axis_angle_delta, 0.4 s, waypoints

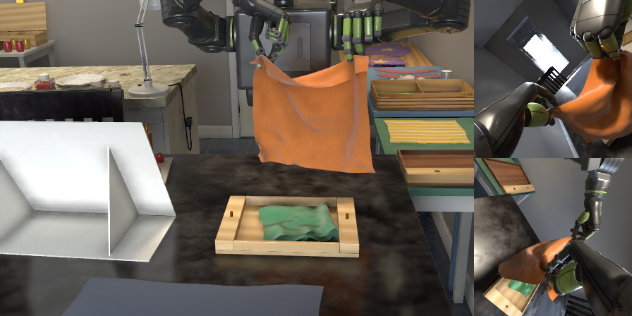R 605 12 1237, 37 1 -93, -17 98 -6, 0, tips 17 35 123, 24 46 124, 5 40 121, -10 43 56, -22 42 51. L 608 189 1240, 38 1 -92, -90 25 -37, 0, tips 17 -56 120, 24 -65 125, 4 -32 117, -10 -43 56, -22 -42 51. Base. Camera 1834 127 1482, -92 -15 -35, -14 99 -4

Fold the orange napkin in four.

right position: 0.0 -0.5 -1.0; rotation: -0.32 -0.30 0.90 1.1; gripper: 0.0; thumb: 0.2 2.7 -1.3; index: -0.6 -1.5 -0.8; middle: -0.1 -0.9 -0.6; ring: 0.0 0.0 0.0; little: 0.0 0.0 0.0
left position: 0.0 0.5 0.2; thumb: 0.2 -1.9 -1.2; index: -0.2 1.5 -0.5; middle: 0.0 0.1 0.0; ring: 0.0 0.0 0.0; little: 0.1 0.1 0.0
base: 0.0 0.0 0.0
